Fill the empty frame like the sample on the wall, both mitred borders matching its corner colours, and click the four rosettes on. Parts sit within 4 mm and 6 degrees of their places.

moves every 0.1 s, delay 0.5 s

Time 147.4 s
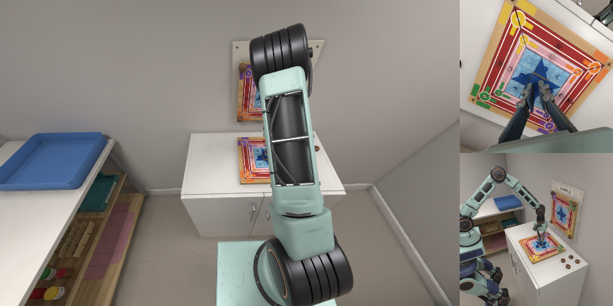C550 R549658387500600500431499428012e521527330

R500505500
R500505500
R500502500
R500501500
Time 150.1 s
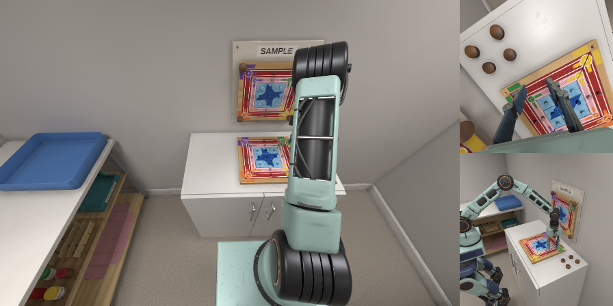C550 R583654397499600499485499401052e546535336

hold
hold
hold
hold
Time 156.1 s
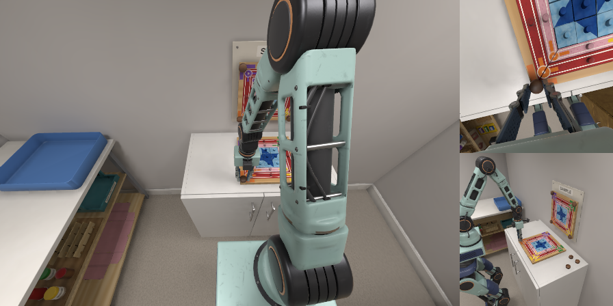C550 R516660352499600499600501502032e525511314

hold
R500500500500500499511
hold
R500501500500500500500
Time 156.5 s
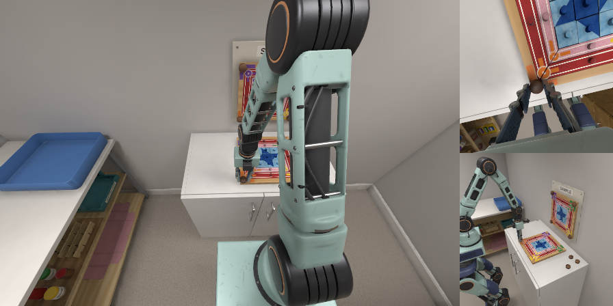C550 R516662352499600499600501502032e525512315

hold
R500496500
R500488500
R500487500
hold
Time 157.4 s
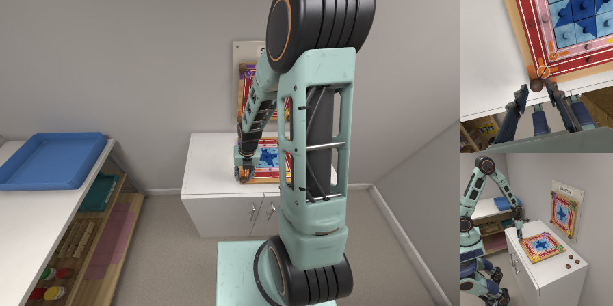C550 R516659352500600499600500502044e525511313

hold
hold
hold
R500501500
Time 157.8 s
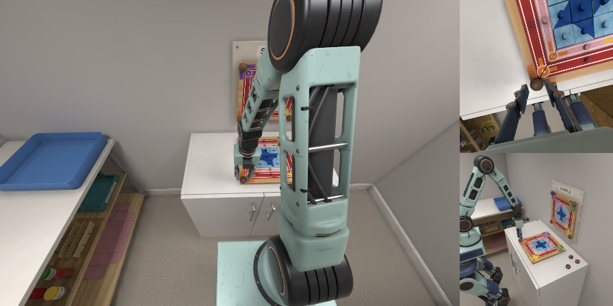C550 R516658352500600499600500502038e525510312

R500504500
R500507500
R500511500
R500513500
R500514500
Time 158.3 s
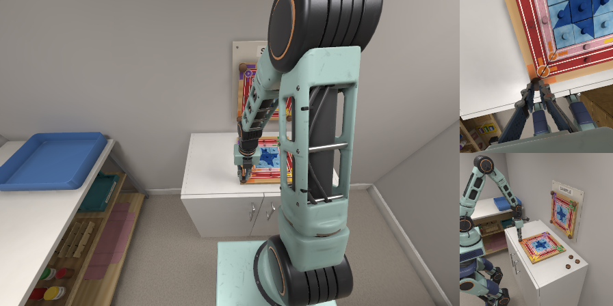C550 R516658352500600499600500502015e525510312

R500512500
R500505500
R500498500
R500496499
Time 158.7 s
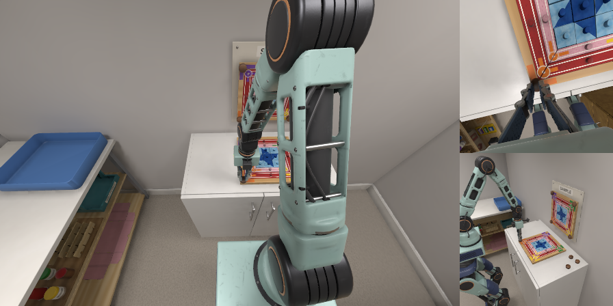C550 R516660352500600500600500502015e524511314

R500496499500500500530
R500498500
hold
hold
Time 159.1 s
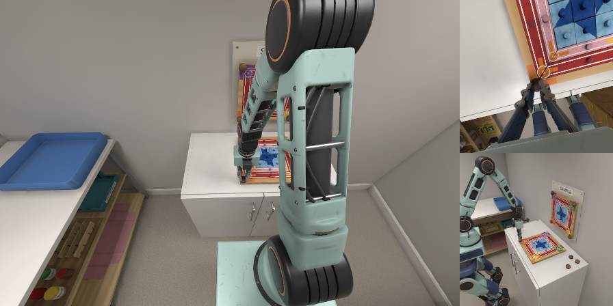C550 R516659352500600499600500502015e525511313

hold
hold
hold
R500505500
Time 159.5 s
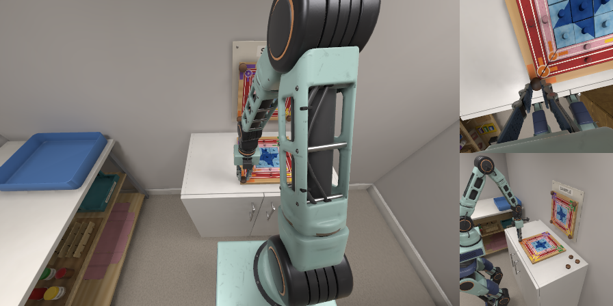C550 R516658351500600499600500502030e525510312

R500510500
R500509500
R500504500
R500502500
hold
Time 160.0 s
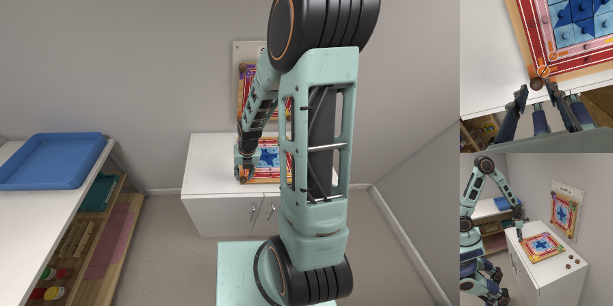C550 R516658352500600499600500502045e525510312

hold
R500500500500500500460
R500500500500500500460
R500500500500500500460
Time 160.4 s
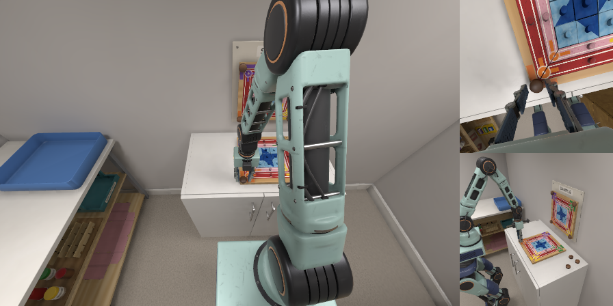C550 R516661352500600499600500502045e524512315

R500500500500500500467
hold
hold
hold
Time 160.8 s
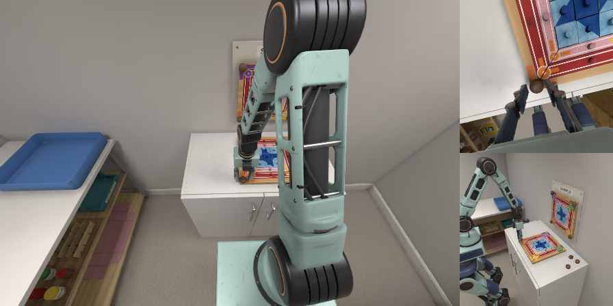C550 R516662352500600499600500502045e524512315

R500499500
R500498500
R500497500
hold
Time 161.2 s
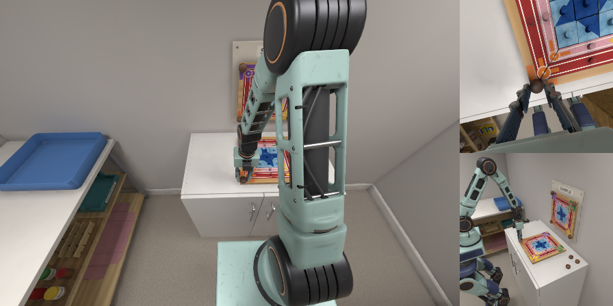C550 R516662352500600499600500502032e524512315

hold
hold
R500500500
R500501500500500500512
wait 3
R500498499
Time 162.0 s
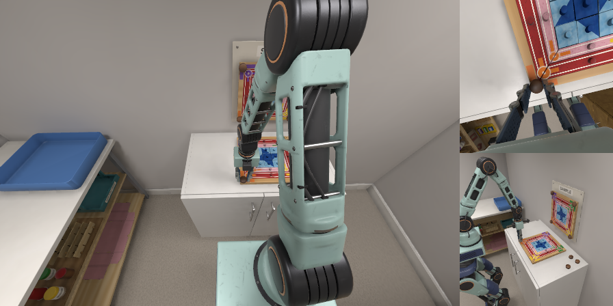C550 R516661352500600499600500502032e524512315

R500487499
R502478501500500500508
R513484506
R526494513
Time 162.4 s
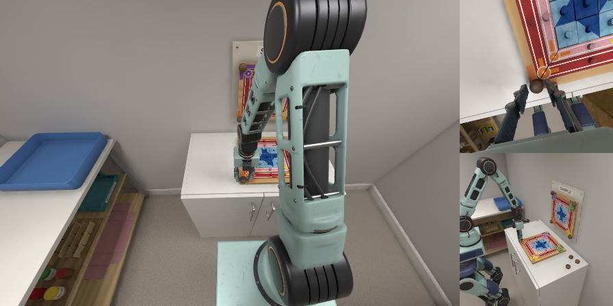C550 R516662352500600499600500502045e524512315

R538498520
R546497524
R550496525
R551496526
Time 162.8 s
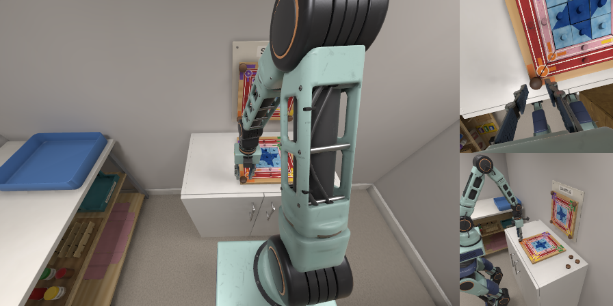C550 R517655352500600499600500502047e525509311

R550497526
R550498525
R550499525
R550499525e527515510
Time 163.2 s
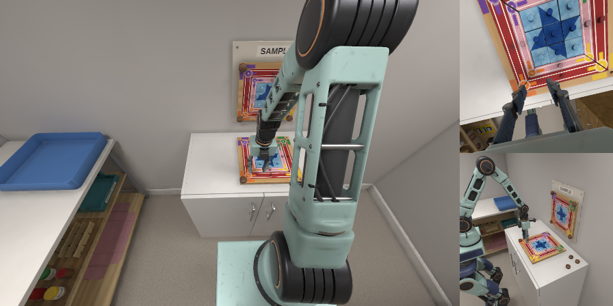C550 R534654361500600499600500502053e534510313

R549500525
R550500526
R549501525
R549502525
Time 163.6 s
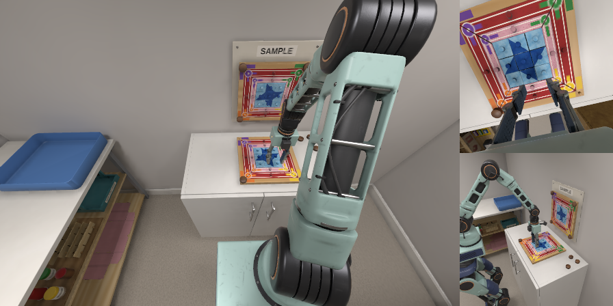C550 R557653372499600498600501502053e546515317

R549503525
R550503526
R550504526
R548505525
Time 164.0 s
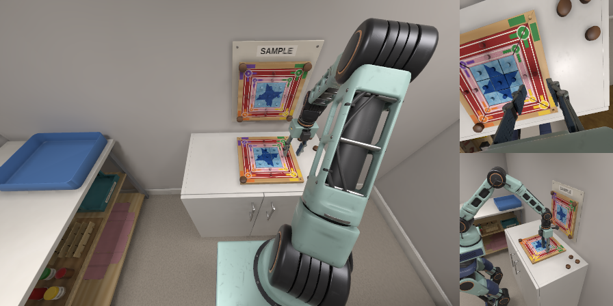C550 R576652382499600498600501502053e558522322

R542509521
R534511517
R522510512
R512507507
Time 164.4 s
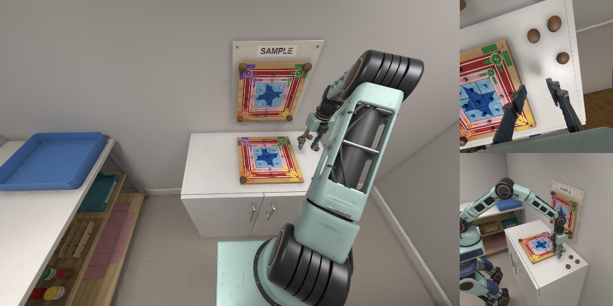C550 R598653393499600498600501502053e569535328

R505503503
R502500501
hold
hold
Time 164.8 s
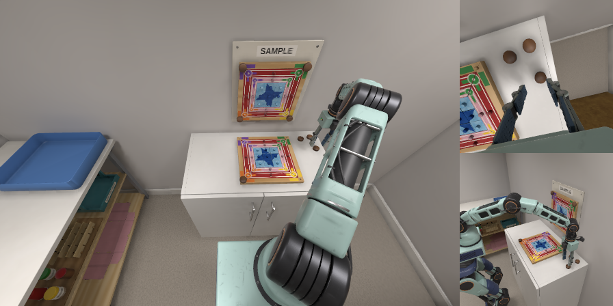C550 R618658403499600498600501502053e578553333

hold
hold
hold
R500508501
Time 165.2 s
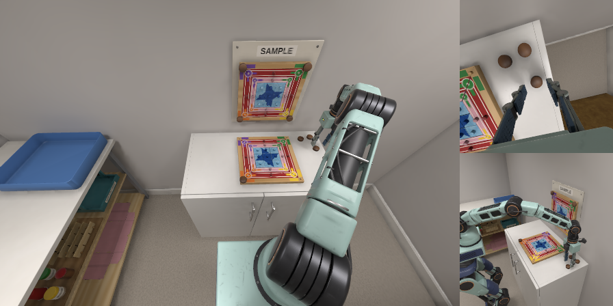C550 R620659404500600499600501502053e579558334

R500515501
R500517500
R500514500
R500509500
R500506500
hold
